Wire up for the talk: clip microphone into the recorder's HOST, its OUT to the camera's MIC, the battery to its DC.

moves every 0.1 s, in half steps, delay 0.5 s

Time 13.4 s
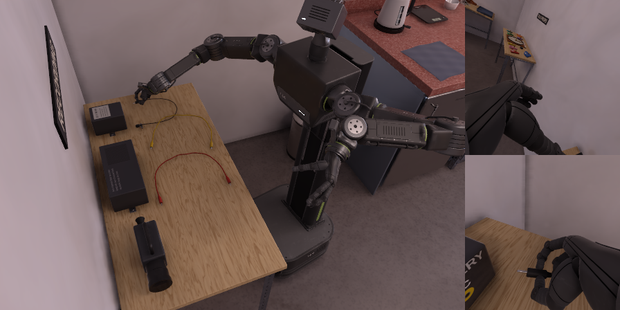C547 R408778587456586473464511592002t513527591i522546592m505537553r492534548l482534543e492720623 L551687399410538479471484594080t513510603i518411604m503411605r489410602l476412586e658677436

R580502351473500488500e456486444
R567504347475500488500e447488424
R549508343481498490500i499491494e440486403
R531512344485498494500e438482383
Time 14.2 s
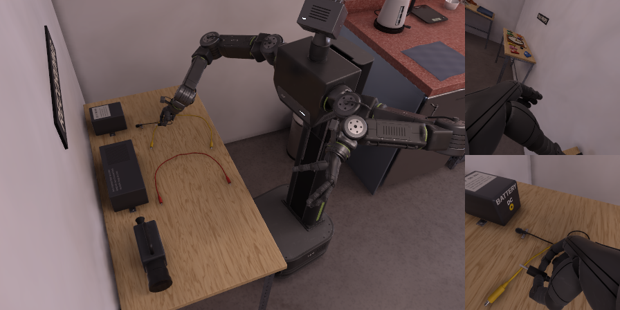C547 R435778545465581452466537587002t516527591i517547592m505537553r492536547l482535542e484717613 L551687399410538479471484594080t513510603i518411604m503411605r489410602l476412586e658677436

R462522409497500499500e486476387
R452522437496500500500e495488412
R457518467
R472510486
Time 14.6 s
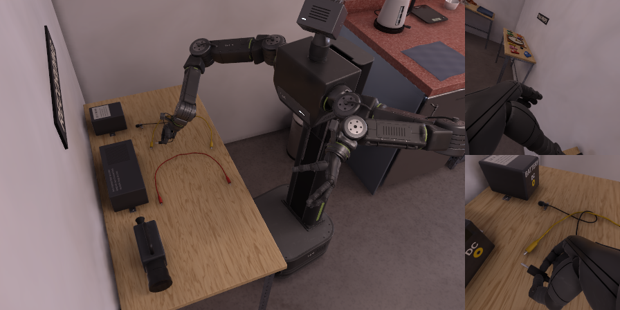C547 R436781521466580450467540585002t517527591i515547592m505537553r492536547l482535542e475713591 L551687399410538479471484594080t513510603i518411604m503411605r489410602l476412586e658677436

hold
R496500502498500501500t501508496i502493496
Rt500505498i501496498
Rt500504498i501497498l500500501
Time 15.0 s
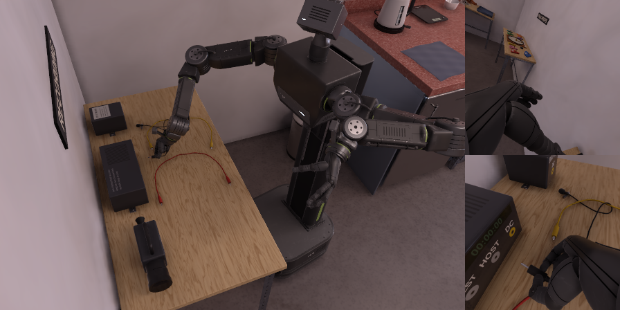C547 R429785508467579449467541585002t517527591i515547592m505537553r492536547l482535542e473710575 L551687399410538479471484594080t513510603i518411604m503411605r489410602l476412586e658676436

Rr500500501
Rm500500501
Ri500496498
hold
